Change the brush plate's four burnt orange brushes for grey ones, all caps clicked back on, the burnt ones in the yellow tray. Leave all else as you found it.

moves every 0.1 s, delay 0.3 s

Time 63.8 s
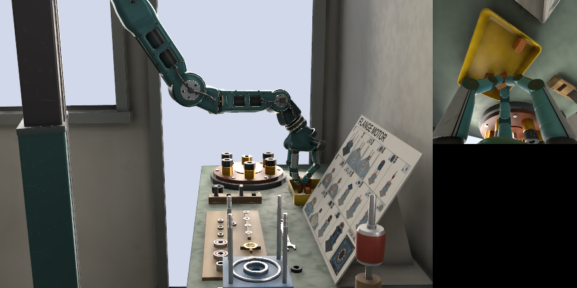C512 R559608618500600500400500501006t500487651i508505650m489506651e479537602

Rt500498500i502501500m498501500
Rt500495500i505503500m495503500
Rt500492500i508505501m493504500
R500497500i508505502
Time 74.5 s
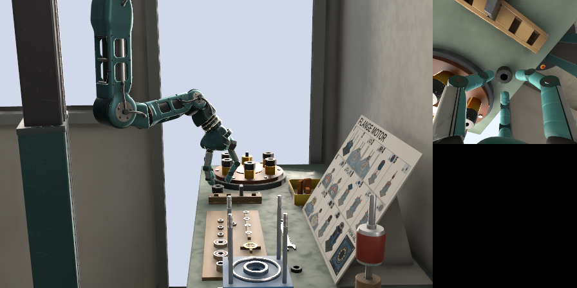C512 R498609631500600500400500501047t500468653i527516652m473516652e432548586

R500515501t500503500i498499500m502499500
R500512500t500506500i493496500m507496500
R500508500i494497500m509495500
R500504500t500506500m504498500
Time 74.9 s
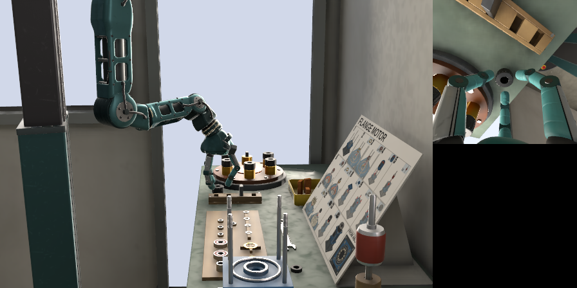C512 R498613631500600500400500502047t500468653i527516652m473516652e433548587

Rt500505500i496498500m504498500
Rt500511496i487492494m512493494
Rt500520490i474485485m525486485
R500500500t500523487i471484481m528484481
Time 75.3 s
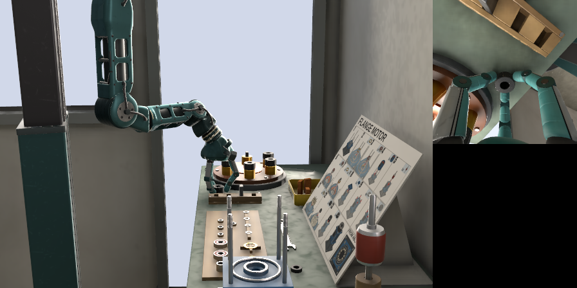C512 R498617631500600500400500502034t500474653i522513653m479512652e433548587

R500496500t500516492i479488488m520489489
R500489500t500514493i481489489m517490491
R501477502t500516493i478488488m519489490
R503465506t500518492i477487487m521488489
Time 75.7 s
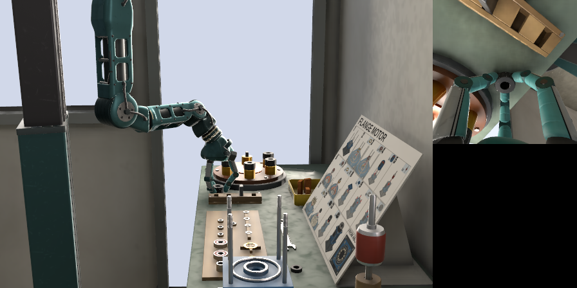C512 R498617631500600500400500502030t500477652i521512652m481511651e433548587

R508459516t500520490i474485484m524487486
R513458527t500523488i471483481m527485483
R517466537t500525486i468482478m530483480
R521477544t500526486i467481477m531483479
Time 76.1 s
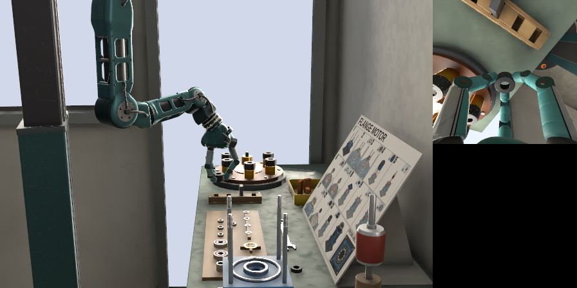C512 R499605633500600500400500502030t500476652i521512652m481511651e433548587

R523487549
R523493550i467481476
R524499550m531483479
R524504550
